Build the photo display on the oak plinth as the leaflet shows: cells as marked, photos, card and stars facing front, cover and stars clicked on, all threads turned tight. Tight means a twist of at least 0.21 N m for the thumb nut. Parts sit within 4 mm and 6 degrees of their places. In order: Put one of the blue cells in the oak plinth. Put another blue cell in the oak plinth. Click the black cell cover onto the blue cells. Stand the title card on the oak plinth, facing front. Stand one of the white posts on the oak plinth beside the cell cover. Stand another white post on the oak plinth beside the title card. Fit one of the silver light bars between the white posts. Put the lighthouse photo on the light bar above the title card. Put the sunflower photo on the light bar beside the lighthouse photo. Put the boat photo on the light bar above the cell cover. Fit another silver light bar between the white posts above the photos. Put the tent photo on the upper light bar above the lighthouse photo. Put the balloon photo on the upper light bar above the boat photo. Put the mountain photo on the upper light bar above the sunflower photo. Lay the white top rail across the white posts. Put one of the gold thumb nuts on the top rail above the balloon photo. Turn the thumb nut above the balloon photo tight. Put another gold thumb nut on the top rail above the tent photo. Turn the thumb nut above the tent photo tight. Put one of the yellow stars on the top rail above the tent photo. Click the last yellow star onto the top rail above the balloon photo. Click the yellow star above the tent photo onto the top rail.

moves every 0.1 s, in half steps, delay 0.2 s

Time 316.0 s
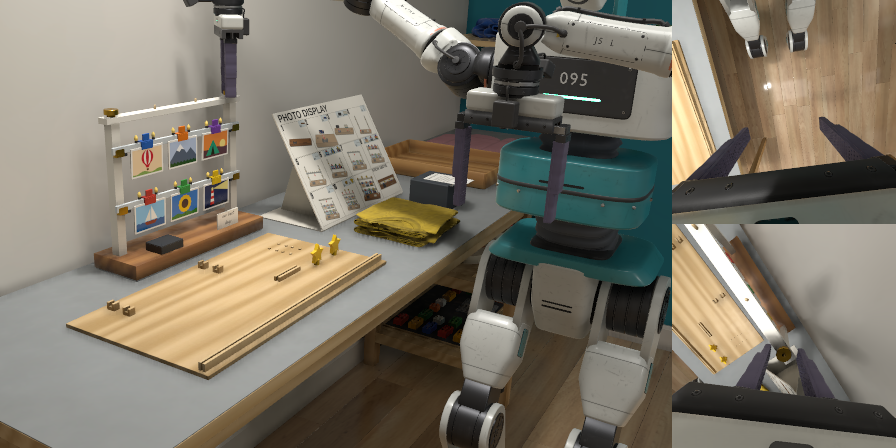C517 R444559672500600501462499593048e519501675 L566575513500600500585500447128e638518495

R500500500500404500500
R500500500501404498500
R500502500501404498500
R500500500500404500500
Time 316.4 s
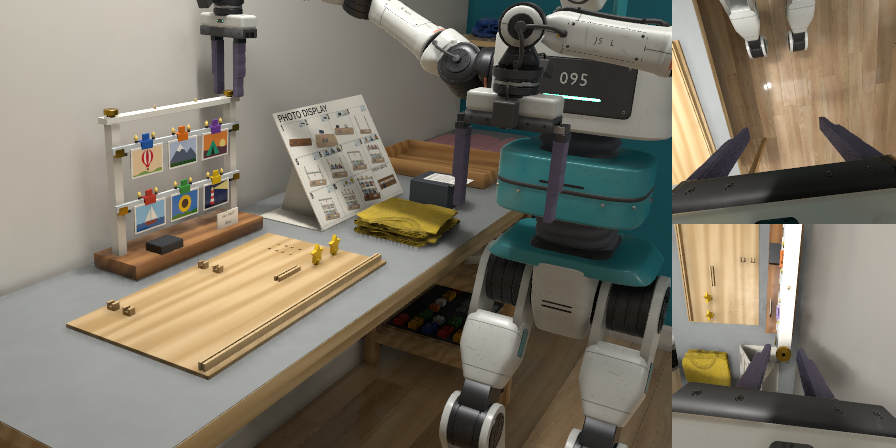C517 R444559672500600501410499544048e518503677 L566575513500600500585500447128e638518495

R500500500500404500500
R500500500501404498500
R500500500501402498500
R500500500501402498500
